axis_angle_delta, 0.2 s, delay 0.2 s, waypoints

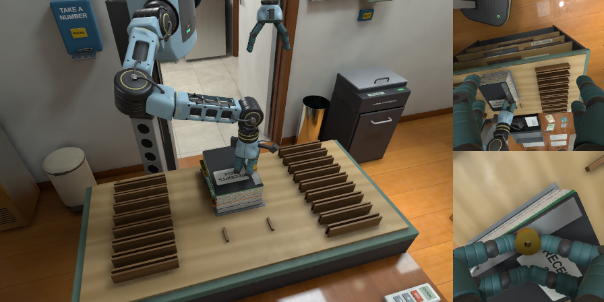R 391 -422 102, 0 -1 -100, -15 -99 0, 18, tips 19 -17 109, 19 17 108, -19 6 104, -19 -6 103. L 419 -70 372, 5 -23 -97, 97 23 0, 112, tips 19 66 131, 19 -66 131, -19 -66 131, -19 66 131. Base. Camera 449 -1105 768, -14 75 -65, 99 16 -2

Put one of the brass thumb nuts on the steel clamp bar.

right position: 0.6 1.1 -0.1; rotation: 0.00 0.00 -1.00 41.6; gripper: 2.5; thumb: 0.0 -0.4 0.0; index: 0.0 0.5 0.0; middle: 0.0 0.5 0.0; ring: 0.0 -0.5 0.0
left position: 0.0 -0.1 0.0; rotation: 0.47 -0.51 -0.72 0.3
base: 0.0 0.0 0.0
